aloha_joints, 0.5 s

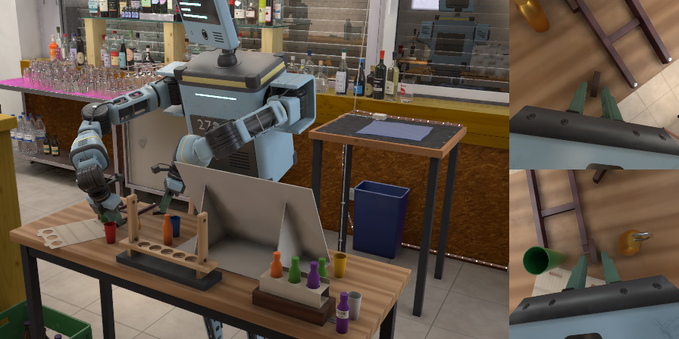R joints 92 27 -105 70 105 -88 -139, 451 -194 25, -47 0 -88, 0 100 0, 27. L joints 96 -8 -119 109 -135 64 -93, 274 -135 25, 27 -30 -92, -74 -68 1, 27. Torso joints 485. Base. Camera 1766 1109 791, -82 -48 -31, -50 86 1
[1.670, -0.144, -2.070, 1.903, -2.348, 1.117, -1.631, 0.24, 1.610, 0.463, -1.825, 1.221, 1.839, -1.532, -2.423, 0.25, 0.485, 0.000, 0.000, 0.000]

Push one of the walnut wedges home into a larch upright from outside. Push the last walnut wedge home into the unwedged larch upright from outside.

[1.652, -0.148, -2.085, 1.887, -2.367, 1.106, -1.628, 0.24, 1.593, 0.453, -1.825, 1.198, 1.829, -1.522, -2.435, 0.25, 0.485, 0.000, 0.000, 0.000]
